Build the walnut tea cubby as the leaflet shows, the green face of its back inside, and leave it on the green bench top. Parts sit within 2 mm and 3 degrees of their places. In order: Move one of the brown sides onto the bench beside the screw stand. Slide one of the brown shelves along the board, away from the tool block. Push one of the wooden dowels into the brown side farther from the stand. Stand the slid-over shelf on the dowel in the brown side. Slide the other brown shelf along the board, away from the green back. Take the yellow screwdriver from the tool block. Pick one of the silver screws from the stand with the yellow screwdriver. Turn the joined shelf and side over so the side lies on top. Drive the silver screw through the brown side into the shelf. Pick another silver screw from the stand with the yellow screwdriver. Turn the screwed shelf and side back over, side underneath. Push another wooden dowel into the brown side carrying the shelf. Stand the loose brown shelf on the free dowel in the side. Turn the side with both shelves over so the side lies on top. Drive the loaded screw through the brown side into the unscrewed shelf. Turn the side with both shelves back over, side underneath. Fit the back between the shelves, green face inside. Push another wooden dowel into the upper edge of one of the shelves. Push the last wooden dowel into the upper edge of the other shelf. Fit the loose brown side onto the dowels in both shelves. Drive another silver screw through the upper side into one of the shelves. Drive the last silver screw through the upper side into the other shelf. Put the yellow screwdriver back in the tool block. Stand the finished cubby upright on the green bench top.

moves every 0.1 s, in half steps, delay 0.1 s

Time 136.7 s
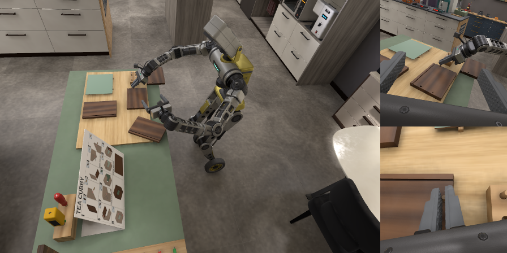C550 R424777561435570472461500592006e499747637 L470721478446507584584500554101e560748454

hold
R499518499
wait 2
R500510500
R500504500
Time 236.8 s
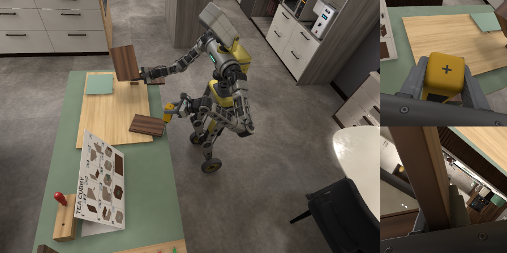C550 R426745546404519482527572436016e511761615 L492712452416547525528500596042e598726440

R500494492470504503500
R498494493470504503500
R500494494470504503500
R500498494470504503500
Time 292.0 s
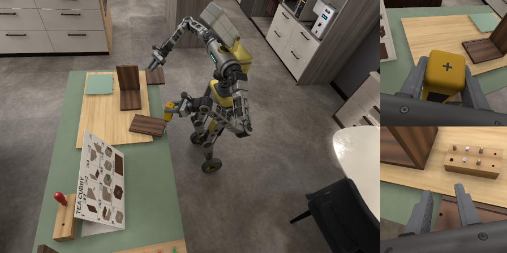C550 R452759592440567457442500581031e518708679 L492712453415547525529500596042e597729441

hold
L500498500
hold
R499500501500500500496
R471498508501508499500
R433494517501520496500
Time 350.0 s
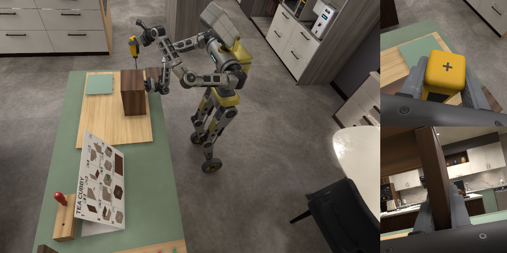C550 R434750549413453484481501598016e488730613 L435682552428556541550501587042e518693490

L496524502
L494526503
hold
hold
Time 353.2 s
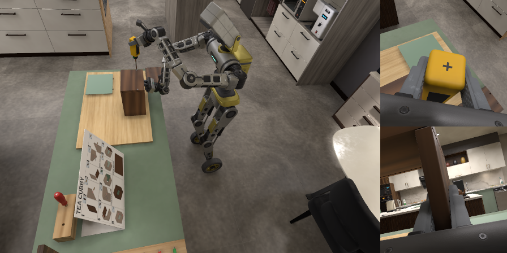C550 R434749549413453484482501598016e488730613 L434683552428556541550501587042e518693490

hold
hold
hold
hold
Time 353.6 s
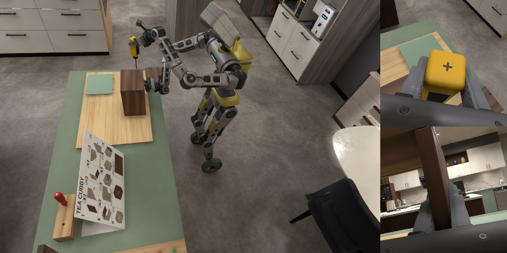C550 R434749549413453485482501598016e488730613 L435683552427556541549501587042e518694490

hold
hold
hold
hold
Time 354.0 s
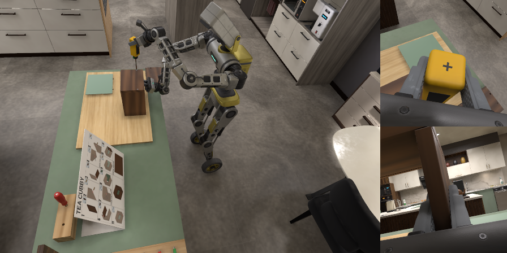C550 R434749549413453485482501598016e488730613 L435683552428556541549501587042e518694490

L496524502
hold
hold
hold
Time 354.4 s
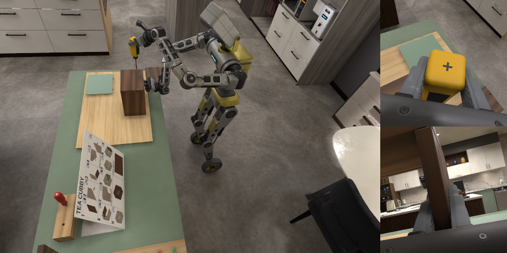C550 R434749549413453485482501598016e488730613 L435683552427555541549501587042e518694490

hold
hold
L496524502
hold
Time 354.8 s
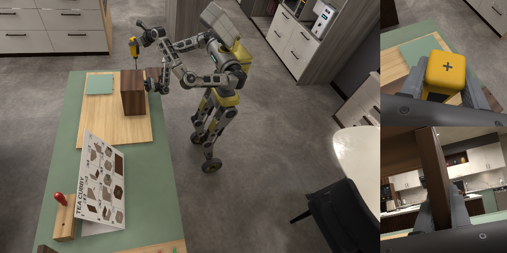C550 R434749549413453485482501598016e488730613 L435683552427555541549501587042e518694490

hold
hold
L496526502
hold
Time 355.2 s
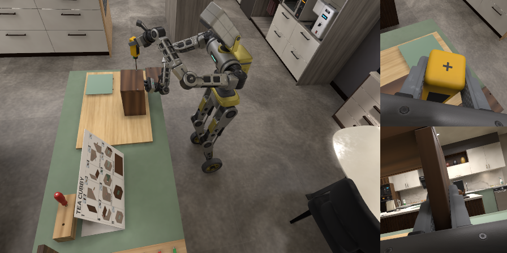C550 R434749549413453485482501598016e488730613 L435683552427555541549501587042e518694490

hold
hold
L494528503
L494530503
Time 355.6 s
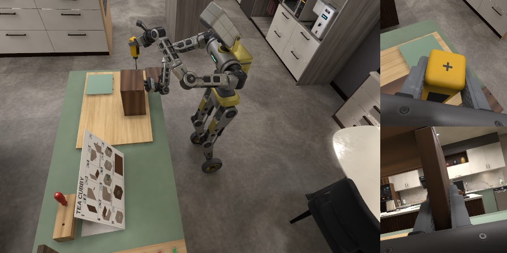C550 R434749549413453485482501598016e488730613 L435683552427555541549501587042e518694490

L494532503
hold
hold
hold
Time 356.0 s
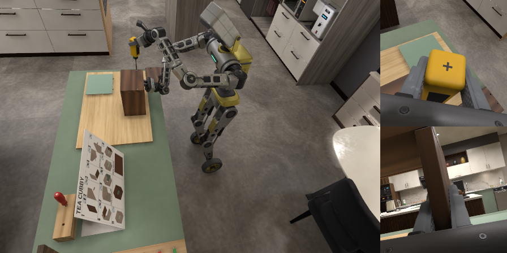C550 R434749549413453485482501598016e488730613 L435684552427555541549501587042e518694490

hold
hold
hold
hold
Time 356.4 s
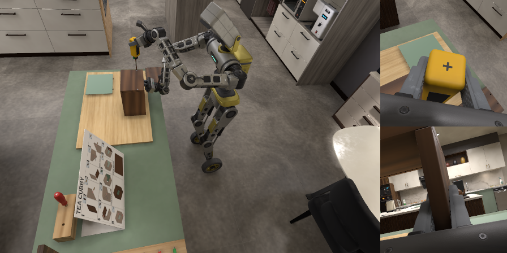C550 R434749549413453485482501598016e488730613 L435684552427555540549501587042e518694490

hold
hold
hold
hold
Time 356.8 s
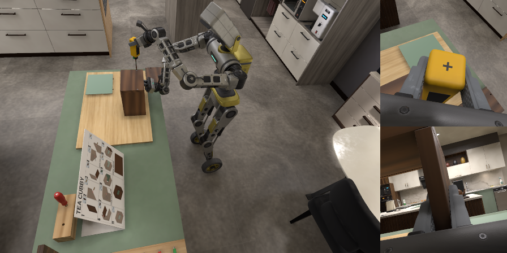C550 R434749549413453485482501598016e488730613 L435684552427555540549501587042e518694490

hold
hold
hold
hold
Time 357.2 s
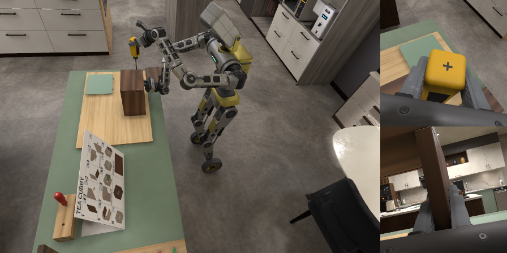C550 R434749549413453485482501598016e488730613 L435684552427555540549501587042e518694490

hold
hold
hold
hold
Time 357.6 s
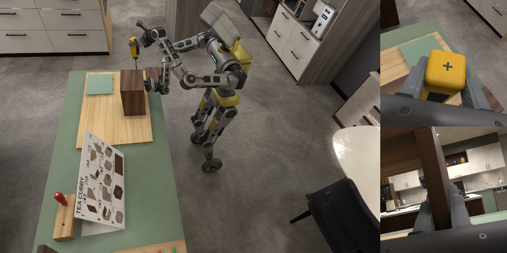C550 R434749549413453485482501598016e488730613 L435684552427555540549501587042e518694490

hold
hold
hold
hold
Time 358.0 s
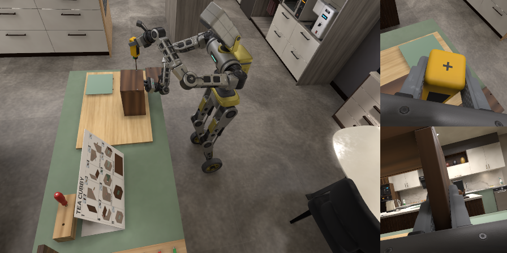C550 R434749549413453485482501598016e488730613 L435684552427555540549501587042e518694490

hold
hold
hold
hold
L494528503
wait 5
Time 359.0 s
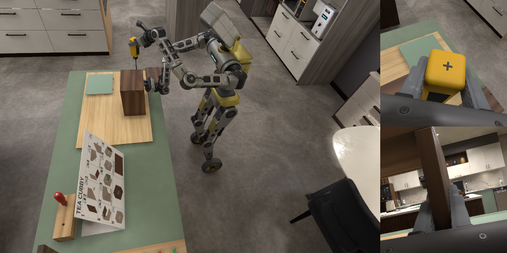C550 R434749549413453485482501598016e488730613 L435684552427555540549501587042e518694490

hold
hold
hold
hold
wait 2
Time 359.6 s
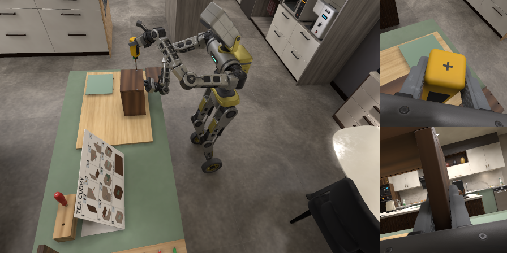C550 R434749549413453485482501598016e488730613 L435684552427555540549501587042e518694490

hold
hold
L497520503
L497512503
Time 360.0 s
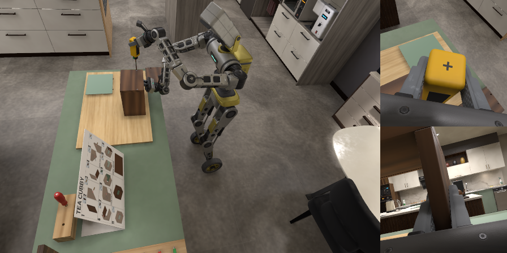C550 R434749549413453485482501598016e488730613 L435684552427555540549501587042e518694490

L499504501
L500494500
L501484501
L503472500
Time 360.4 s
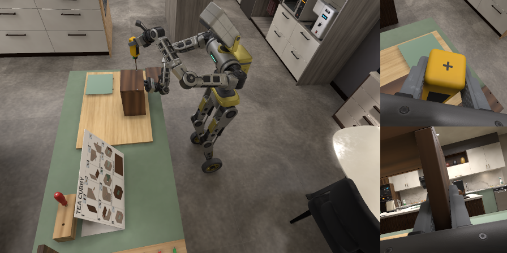C550 R434749549413452485482501598016e488730613 L434683552428556541550500587042e518693490

L506456497
L508452488
L524478459502498504500e508508464
L541510429502496504500e517542428
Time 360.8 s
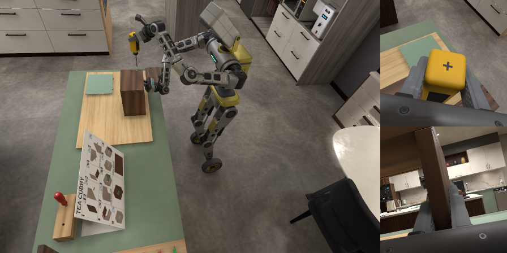C550 R434749549413452484482501598016e488730613 L436675550429557541550500586042e519688492

L548528411503494503500
L550532413501494501500
L550534416500494503500
L551534414501494501500
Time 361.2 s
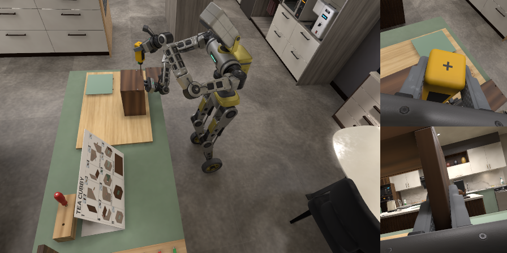C550 R434749549413452484481501598016e488730614 L446681532426555539546501589042e524697475

L551534414501494501500
L550538413501494501500
L550534413502496504500
L551534414500496503500
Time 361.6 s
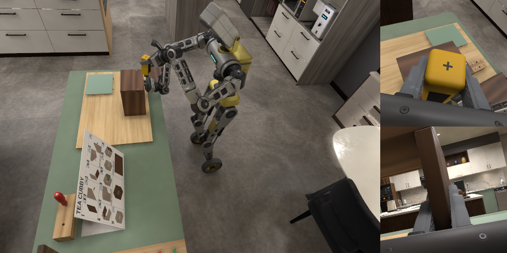C550 R434749549413453484481501598016e488730614 L457688513423553536542500591042e536707459

L551534414501494501500
L548534414501494501500
L548532414501494501500
L550532416500494503500
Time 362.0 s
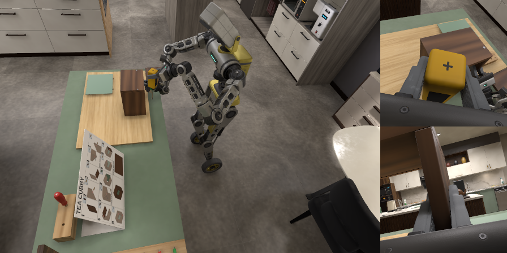C550 R434749549413453484481501598016e488730614 L470697492420551533538500592042e558716444

L550532416500494503500
L548534414501494501500
L548532414503494503500
L548532414502494504500
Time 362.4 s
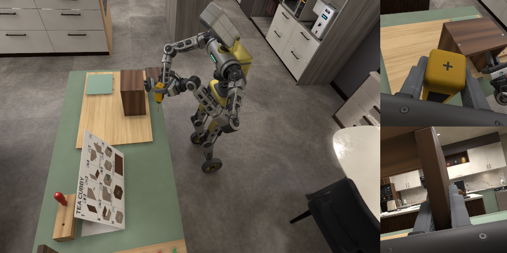C550 R434749549413453484481501598016e488730614 L481704474418549530534500594042e582718437

L549532417500494503500
L547530421
L539524433501496501500e596400504
L530518446e576378512
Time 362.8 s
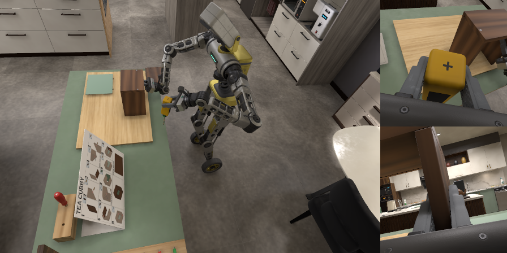C550 R434749549413452484481501598016e488730614 L491710457416547528531500595042e606704437

L517510467499496501500e540412512
L506502487e513466506
L501500499
hold
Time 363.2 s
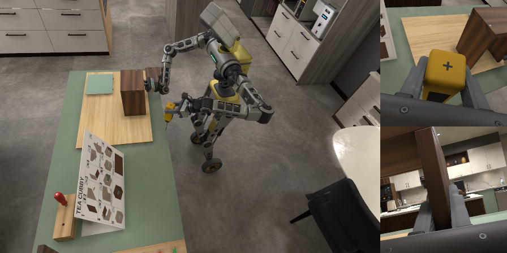C550 R434749549413452484481501598016e488730614 L493712453415547526529500596042e611693438

hold
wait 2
L499500501
hold
hold
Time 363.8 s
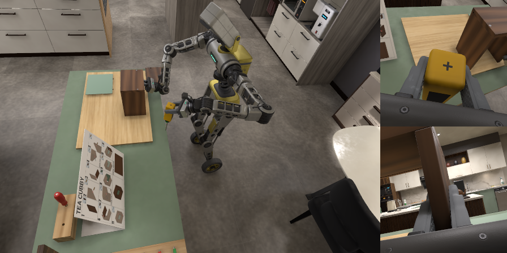C550 R434749549413452484481501598016e488730614 L493712453415547526529500596042e611693438

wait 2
R500484500
R500468500
R500464500487500499500
R500474503475500501500
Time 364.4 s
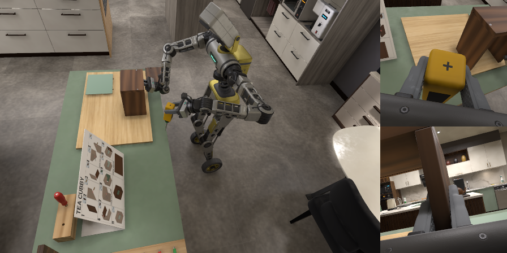C550 R434747549412454484481501598016e487728615 L492712453416547526530500596042e611693438

R500484500463500499500
R500486500460500496500
R500486497459498495500
R500488497460498496500
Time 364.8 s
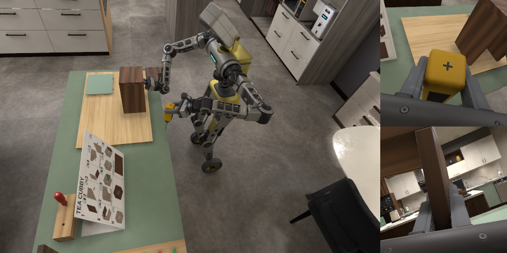C550 R434744549411455494482524595016e488731613 L492712453416547526530500596042e611693438

R501490493460500496500
R502490491459500495500
R502492489459500495500
R501492487460498496500e507506471
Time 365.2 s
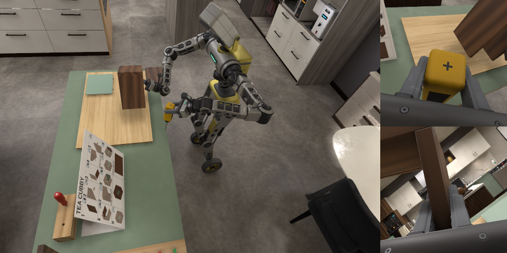C550 R434743547409459505484547587016e489734609 L492712453416547526529500596042e611693438

R501496484460498496500
R502494483460498496500
R503496481459500495500
R502496480460500496500
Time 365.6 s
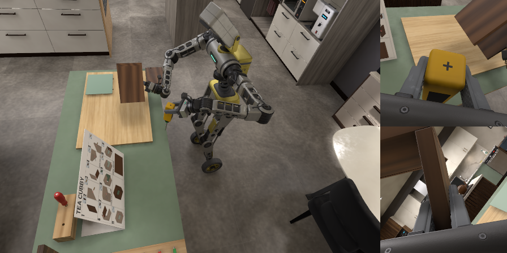C550 R434743544407467515486570570016e491736603 L492712453416547526529500596042e611693438

R503500479462498495500
R502500477462498495500
R503500476460498496500
R503500473462498497500
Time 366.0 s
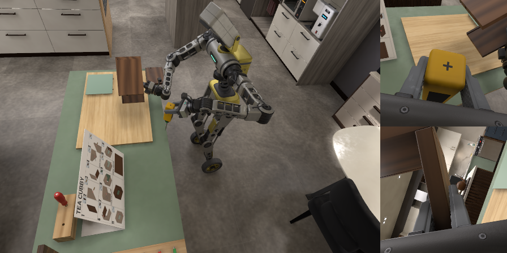C550 R434744539405478523491588548016e494738596 L492712453416547526530500596042e611693438

R503502473463498496500
R503502473463500496500
R503504473463500496500
R504504471464498497500
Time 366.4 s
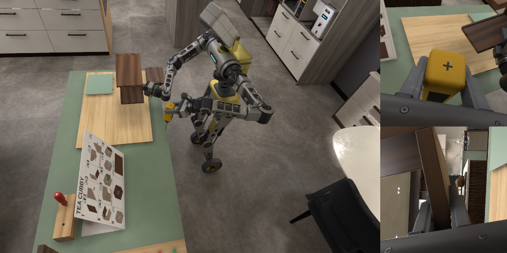C550 R434745534405490528496598521016e498739589 L492712453416547526529500596042e611693438

R503506470464498497500
R503506470464500495500
R504506469464500495500
R504506469464498497500e510492471
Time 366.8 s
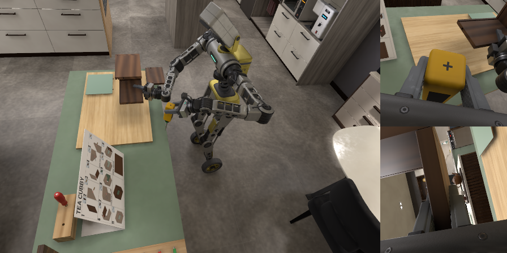C550 R435748527404504529502600493016e502739582 L492712453416547526529500596042e611693438

R504508469464498497500
R503506470466500496500
R506508470467500497500
R506508470467498497500
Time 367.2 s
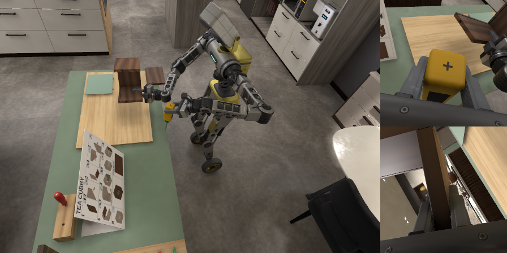C550 R435751519405519526508592462016e506737575 L492712453416547526529500596042e611693438

R504508471467498497500
R503508473467500497500
R503510473467500497500
R503508473467498497500
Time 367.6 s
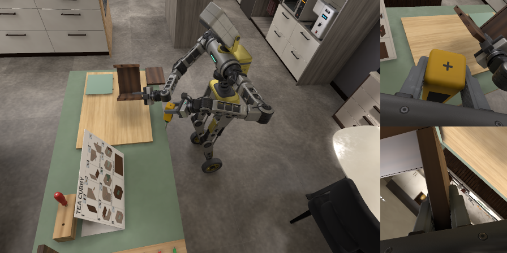C550 R436754514406528520511580440016e507737573 L492712453416547526530500596042e611693438

R504508474467498497500
R505508477467500497500
R505508477469500496500
R505508477470500497500
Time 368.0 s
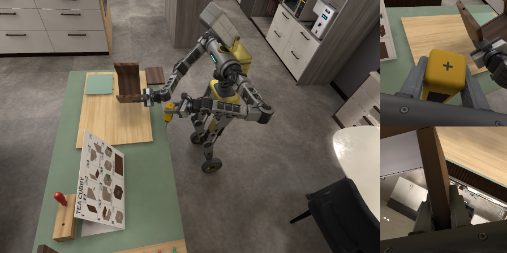C550 R436757508408538510516558420016e509738572 L492712453416547526530500596042e611693438

R505508480472500498500
R504508484472500498500
R504506487472500498500
R504506487470500497500
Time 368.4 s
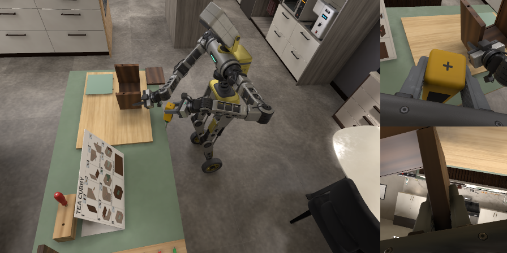C550 R437760503410544499518534408016e510740572 L492712453416547526530500596042e611693438

R502506489472500498500e498512514
R502506491474500498500
R503504494477500498500
R504498496484500499500
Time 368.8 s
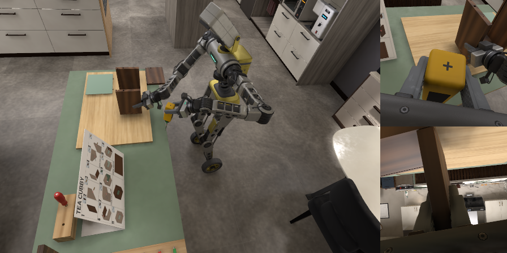C550 R437763501412546487519509402016e510744575 L492712453416547526530500596042e611693438

R503498500496500502500
hold
hold
hold
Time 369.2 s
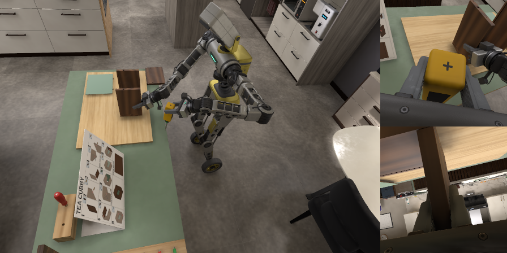C550 R437764500413547483519499402016e511745577 L492712453416547526530500596042e611693438

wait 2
R501502501506500503500
R501510501509500502500
R503510503
R504506501
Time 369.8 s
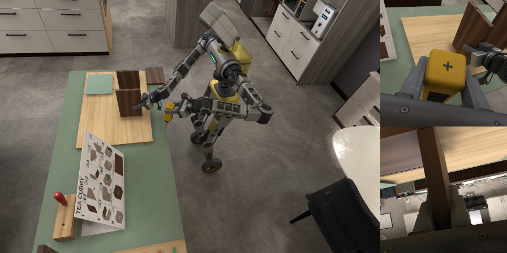C550 R437765500414548484519500402016e511745576 L492712453416547526530500596042e611693438

hold
R499500501500500500524
hold
hold
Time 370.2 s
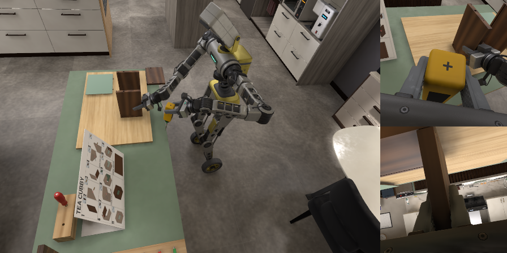C550 R437766500414547483519500402018e511745576 L492712453416547526530500596042e611693438

hold
hold
hold
R506502503
